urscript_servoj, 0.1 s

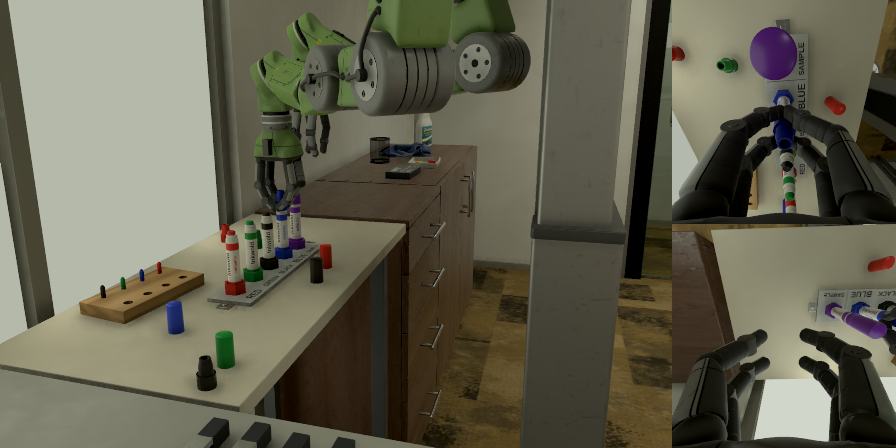R joints 26 -21 89 48 114 155 -1, 442 -372 205, 0 0 -100, 0 100 0, 35, tips 18 -26 147, 18 26 146, -18 26 146, -18 -26 146. L joints -46 10 66 21 41 -120 81, 433 -170 123, 0 0 -100, -100 10 0, 0, tips 19 5 146, 18 -5 146, -18 -4 146, -18 5 146. Torso joints 781. Base. Camera -81 947 398, 32 -91 -25, -94 -33 -2
servoj([0.4475, -0.3747, 1.5548, 0.8325, 1.9955, 2.6971, -0.0228]) # right
rq_move(184) # right
set_thumb([0.018, -0.026, 0.147]) # right
set_index([0.018, 0.026, 0.146]) # right
set_middle([-0.018, 0.026, 0.146]) # right
set_ring([-0.018, -0.026, 0.146]) # right
servoj([-0.8047, 0.1662, 1.1559, 0.3684, 0.7122, -2.0859, 1.4178]) # left
rq_move(255) # left
set_thumb([0.019, 0.005, 0.146]) # left
set_index([0.018, -0.005, 0.146]) # left
set_middle([-0.018, -0.004, 0.146]) # left
set_ring([-0.018, 0.005, 0.146]) # left
set_torso([0.781])
set_base([0.000, 0.000, 0.0000])

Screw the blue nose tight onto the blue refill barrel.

rq_move(183) # right
set_index([0.018, 0.026, 0.147]) # right
set_middle([-0.018, 0.026, 0.147]) # right
set_ring([-0.018, -0.026, 0.147]) # right
servoj([-0.8051, 0.1760, 1.1016, 0.4338, 0.7304, -2.1223, 0.9446]) # left
rq_move(254) # left
set_thumb([0.019, -0.016, 0.134]) # left
set_index([0.018, 0.026, 0.126]) # left
set_middle([-0.018, 0.026, 0.126]) # left
set_ring([-0.018, -0.024, 0.127]) # left
set_base([0.000, 0.000, -0.0001])
